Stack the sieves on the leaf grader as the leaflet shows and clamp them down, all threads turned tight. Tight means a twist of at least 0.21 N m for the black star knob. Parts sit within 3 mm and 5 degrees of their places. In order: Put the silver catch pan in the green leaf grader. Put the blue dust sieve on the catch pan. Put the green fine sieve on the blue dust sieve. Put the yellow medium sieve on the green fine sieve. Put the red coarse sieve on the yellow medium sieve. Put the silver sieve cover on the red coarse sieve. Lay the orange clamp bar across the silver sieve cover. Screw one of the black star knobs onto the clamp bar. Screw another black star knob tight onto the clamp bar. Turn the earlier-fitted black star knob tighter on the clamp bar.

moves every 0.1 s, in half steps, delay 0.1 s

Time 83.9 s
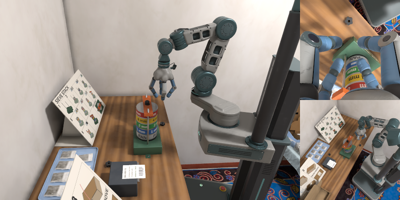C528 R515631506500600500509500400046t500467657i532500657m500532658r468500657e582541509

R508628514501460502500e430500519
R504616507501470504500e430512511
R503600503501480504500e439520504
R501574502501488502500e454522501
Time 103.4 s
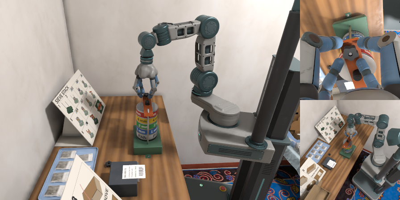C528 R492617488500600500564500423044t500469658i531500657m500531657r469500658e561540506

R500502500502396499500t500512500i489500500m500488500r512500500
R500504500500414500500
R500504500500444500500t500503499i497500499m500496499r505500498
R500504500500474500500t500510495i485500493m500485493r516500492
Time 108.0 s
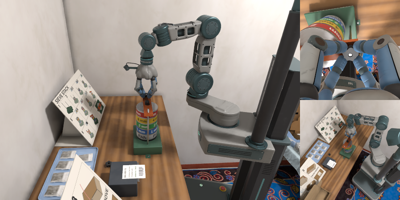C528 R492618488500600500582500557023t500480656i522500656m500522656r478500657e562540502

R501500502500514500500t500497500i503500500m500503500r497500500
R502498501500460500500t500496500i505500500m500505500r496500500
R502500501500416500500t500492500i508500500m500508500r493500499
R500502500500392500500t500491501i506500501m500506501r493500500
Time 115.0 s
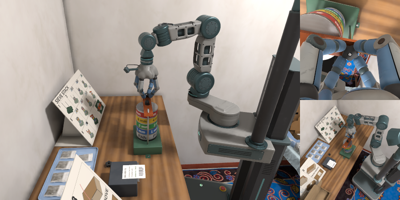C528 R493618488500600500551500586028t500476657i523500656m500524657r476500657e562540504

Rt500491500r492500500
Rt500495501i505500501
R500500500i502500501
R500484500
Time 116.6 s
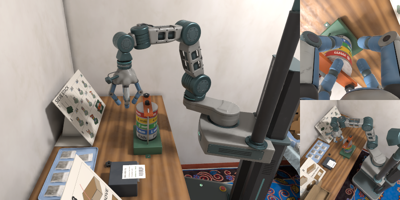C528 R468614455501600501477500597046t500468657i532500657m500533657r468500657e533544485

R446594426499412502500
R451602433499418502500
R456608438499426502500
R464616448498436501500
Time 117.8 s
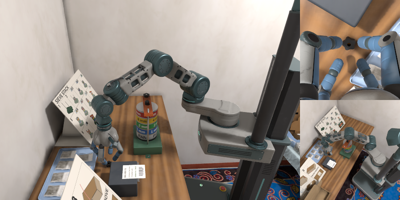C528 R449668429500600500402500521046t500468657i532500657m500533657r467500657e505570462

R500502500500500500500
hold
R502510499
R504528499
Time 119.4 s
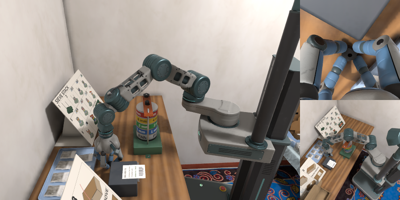C528 R450676429500600500402500521024t500479656i520500656m500522657r478500656e503575461

R502420499500476500500m500465476
R502394501500452500500
R505378503500430500500
R506372505502416499500
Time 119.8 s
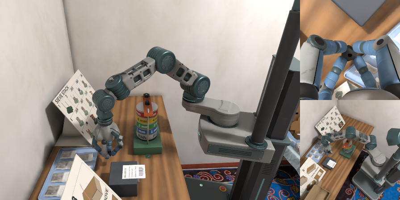C528 R450658429500600500400500498024t500479656i520500656m500522657r478500656e507567463

R508378506502406499500
R510390505501400498500
R512404507501396498500e521480515
R515412508502396499500e521486513
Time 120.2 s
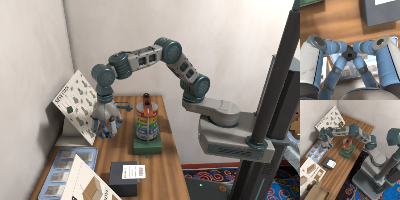C528 R452633430500600500424499436024t500479656i520500656m500522657r478500656e513559467

R517420509500396500500
R517424509500396500500
R518428511502398499500
R522430512502398499500
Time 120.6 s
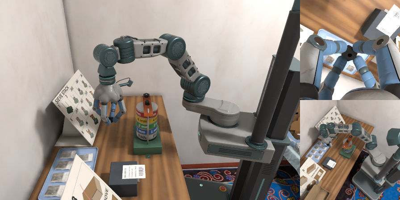C528 R456616432499600499488499401024t500479656i520500656m500522657r478500656e517555470

R527432513502398499500e515484508
R532434517502398499500e521484508
R539436519502396499500e529480514
R549438525500396500500e532480522
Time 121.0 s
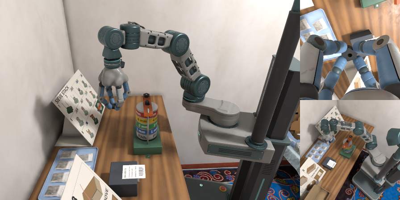C528 R462602435500600500558500419024t500479656i520500656m500522657r478500656e521552472

R562446533500398500500t500521488i468500478m499464475
R577458541499398498500
R592486548502402499500
R597512552502412499500
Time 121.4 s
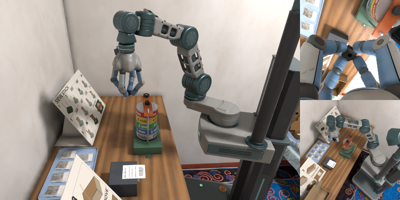C528 R476591442500600500598500480024t500479656i520500656m500522657r478500656e532547480

R580530545501434498500
R553536530499456498500
R537542518499470498500e535498531
R532540515500474500500
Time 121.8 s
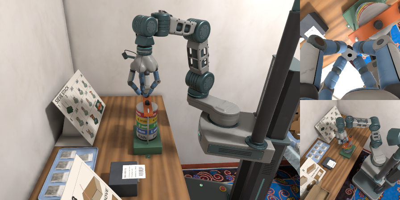C528 R490596450500600500597500523024t500479656i520500656m500522657r478500656e547542492

R526540515500478500500
R514538506502484499500
R504524501502492499500i468500479m499464475r535500476
Re497534497
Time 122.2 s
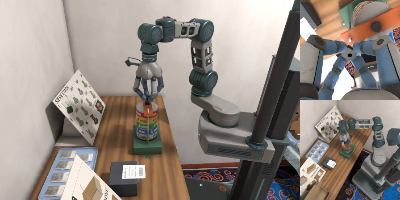C528 R495603452500600500593500537024t500479656i520500656m500522657r478500656e552543496

R501502502e497534497
Re496534495
Re496534495
Re496534495
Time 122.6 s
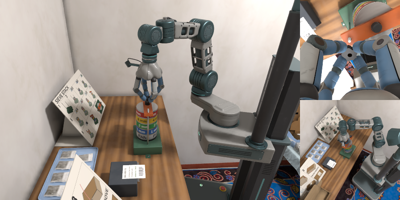C528 R495604453500600500593500537024t500479656i520500656m500522657r478500656e552543496

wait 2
R500522500m499464475
R498540501m499464475
R498546499m499464475
R499540498m499464475
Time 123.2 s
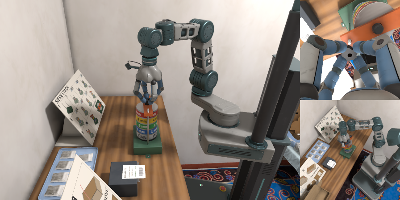C528 R494608453500600500593500537024t500479656i520500656m500522657r478500656e552543496

R502524499m499464475
Rt500521489m499464475
R501502502m498464475
Rm498464475
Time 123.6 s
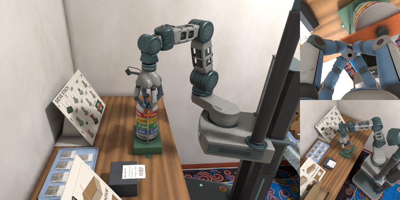C528 R494613452500600500593500537024t500479656i520500656m500522657r478500656e552543495

Rm498464475
Rm498464475
R498504501m498464475
R498508501m498464475
R500512500i469501480m498464475
R500514500m498464475
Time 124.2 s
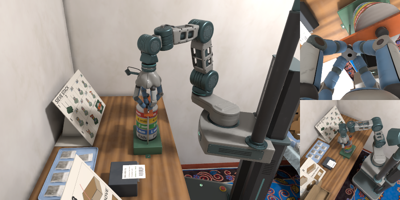C528 R494613453500600500593500537024t500479656i520500656m500522657r478500656e552543495

R500514500m498464475
R500512500m498464475
R500512500m498464475
R500512500m498464475
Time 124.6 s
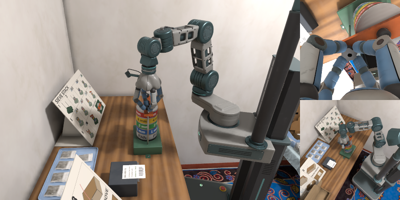C528 R494615453500600500593500537024t500479656i520500656m500522657r478500656e552543495

R500514500m498464475
R500512500m498464475
R500502500m498464475
Rm498464475
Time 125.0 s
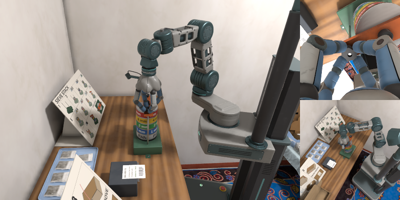C528 R494617452500600500593500537024t500479656i520500656m500522656r479500656e552544495

Rm498464475
Rm498464475
Rm498464475
Rm498464475
Rm498464475
R500502500500516500500m498464475
R500502500500542500500m498464475
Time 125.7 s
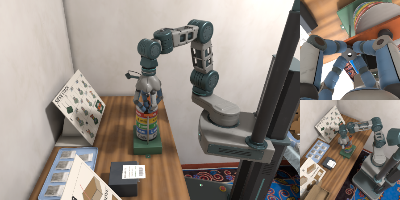C528 R494617452500600500593500537024t500479656i520500656m500522656r479500656e552544495

R500502500501574502500m498464475
R500504500501602502500m498464475
R500504500500618500500m498464475
R500502500500622500500m498464475
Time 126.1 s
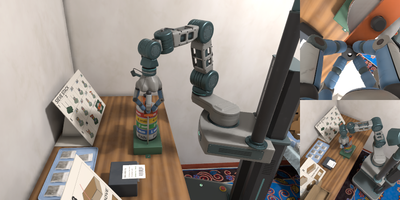C528 R494617453500600500599500489024t500479656i520500656m500522656r479500656e552543495

R500502500500622500500m498464475
R500504500500622500500m498464475
R500504500500622500500m498464475
R499502498500622500500m498464475
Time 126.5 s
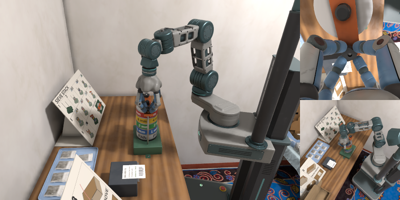C528 R495617452500600500555500416024t500479656i520500656m500522656r479500656e552543496

R499502498500622500500m498464475e501508498
R499504498500620500500m498464475
R499504498500622500500m498464475r535500476
R498504499500622500500m498464475
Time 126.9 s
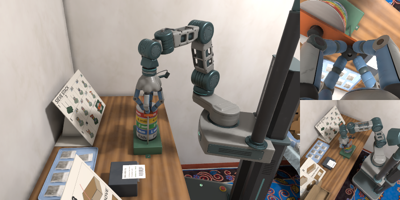C528 R495617452499600500470500405024t500479656i520500656m500522656r479500656e552544495

R498502499498622501500m498464475
R498502499498622501500m498464475
R498504501500620500500m498464475
R498504501500620500500m498464475
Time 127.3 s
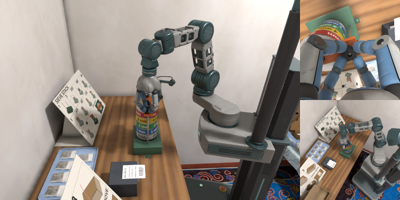C528 R495617452500600500407500462024t500479656i520500656m500522656r479500656e552544495

R498504501498622501500m498464475
R498504501498622501500m498464475
R498504501500622500500m498464475e502506499
R498504501500622500500m498464475
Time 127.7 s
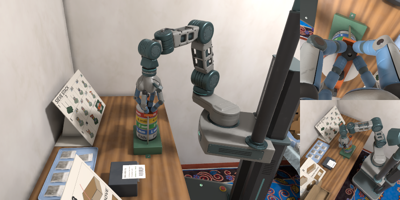C528 R494617452500600500412500547024t500479656i520500656m500522656r479500656e552544495

R498502501498622501500m498464474r535500475
R498504501498622501500m498464474
R498504501498622501500m498464474
R498502501500622500500t499520489i470500481m498466476r534500477
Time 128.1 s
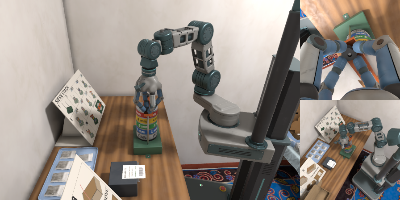C528 R494617452500600500480500598024t500479656i520500656m500522656r479500656e552545495

R498504501500608500500t500510496i485500493m499482491r517500491
R498504501500588500500t500499500i501500500m500501500r499500500e504506501
R500502500500540500500t500497500i502500500m500502500r498500500
R500502500500482500500t500496500i504500500m500504500r496500500
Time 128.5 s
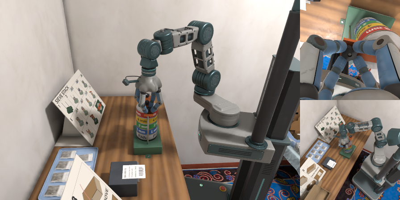C528 R494617452500600500554500584026t500478656i521500656m500523657r477500656e552545495

R500502500500430500500t500493500i508500500m500506500r494500500
R502502499500398500500i508500501m500507501r492500501
R502502499500382500500t500495501m500505501r495500501
R500502500500378500500
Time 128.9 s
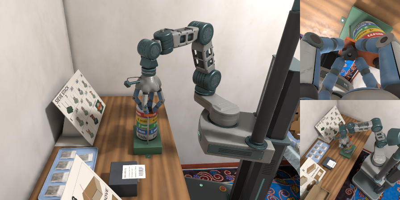C528 R494617452500600500519500598039t500471656i528500657m500529657r471500657e552545495

R500502500500378500500
R500502500500380500500
R500502500500380500500
R500502500500378500500e502504499
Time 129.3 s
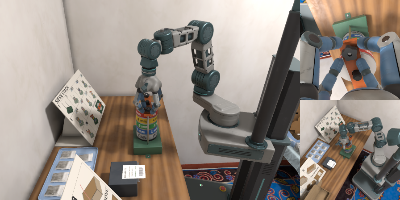C528 R494617452500600500436500577043t500469657i531500657m500531658r469500657e552544495

R500502500500378500500i501500500
R501502502500380500500
R500502500500380500500
R500502500500378500500
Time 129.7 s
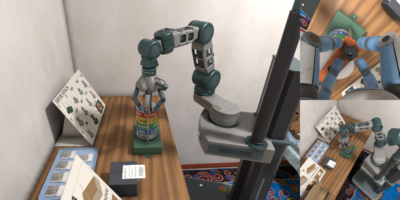C528 R494617452500600500400500500043t500469657i531500657m500531658r469500657e552544495

R502502499500378500500
R500504500500378500500
R498504501500380500500
R500502500501380502500
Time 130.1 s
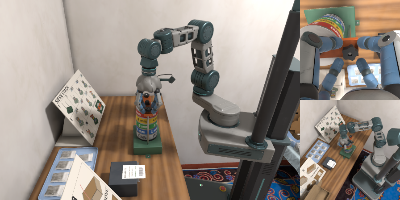C528 R494617452500600499436500423043t500469657i532500657m500531658r469500657e552544496

R500500500501380502500
R500502500502378501500
R500504500502378499500
R500502500500378500500e502508499
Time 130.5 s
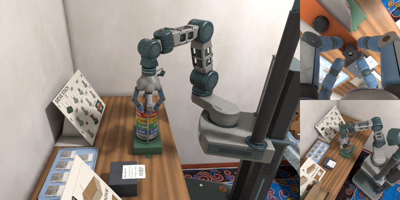C528 R494617452500600500518500402043t500469657i532500657m500531658r469500657e552543495

R500502500500380500500
R502502501500380500500
R499502498500378500500
R499502498501378502500t500501500i499500500m500499500r501500500
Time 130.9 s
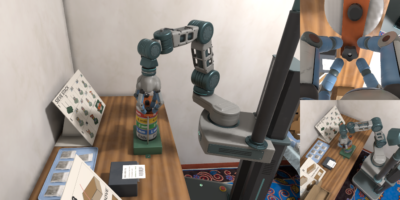C528 R494617453500600500587500451043t500469657i532500657m500531658r469500657e551544495

R502502499501392502500t500511500i488500500m500488500r512500500
R502504501500414500500
R500506500500444500500t500503499i495500498m500495498r505500498
R500504500500476500500t500510495i484500492m500483491r516500492
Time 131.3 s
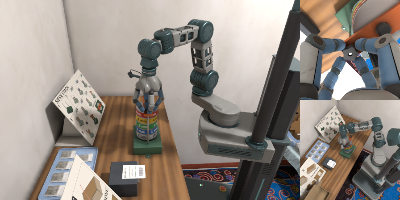C528 R494617452500600500597500525028t500477658i524500658m500524658r476500658e552543495

Rt500519489i471500482m500469481r529500482
R498502501t500524486i464500477m500463476r536500477
Rt500523487
hold
hold
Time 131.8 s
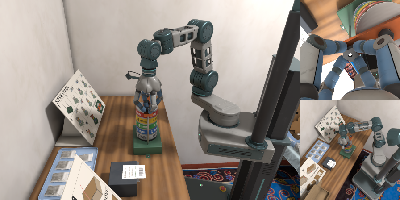C528 R494618452500600500593500536023t500479655i521500656m500521656r479500656e551543495

R500500500500516500500
R500500500500544500500
R500500500500576500500
R500500500500602500500
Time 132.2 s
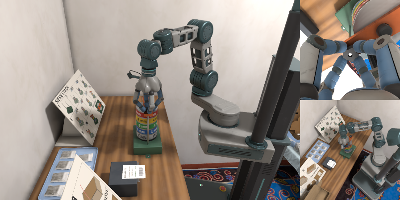C528 R494618452500600500599499515023t500479655i521500656m500521656r479500656e551543495

R500500500501616502500
R500500500501620502500
R500500500500620500500
R500500500500622500500e502506499
